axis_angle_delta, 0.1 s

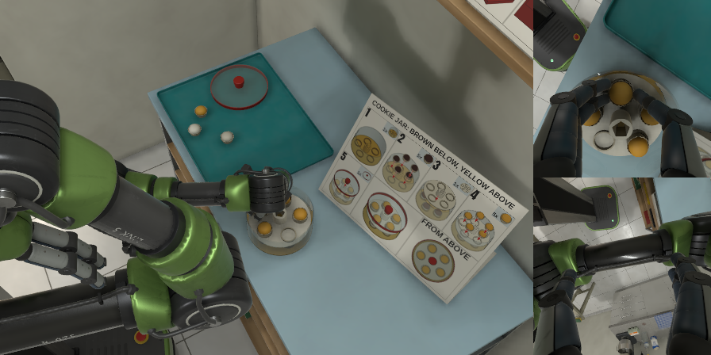R 276 -198 1496, 0 0 -100, 100 0 0, 126, tips 0 -75 146, 12 74 147, -12 74 147. L 583 201 884, -21 21 -96, 70 71 0, 29, tips 0 23 145, 12 -23 147, -12 -22 147. Base. Camera 501 -460 2037, 8 54 -84, 99 -17 -2

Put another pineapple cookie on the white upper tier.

right position: 0.0 0.0 0.0; rotation: -1.00 -0.02 0.04 0.1
left position: 0.0 0.0 -0.3; rotation: 0.02 -0.76 0.65 0.2; gripper: 3.1; thumb: 0.0 0.2 0.0; index: 0.0 -0.2 0.0; middle: 0.0 -0.2 0.0
base: 0.0 0.0 0.0
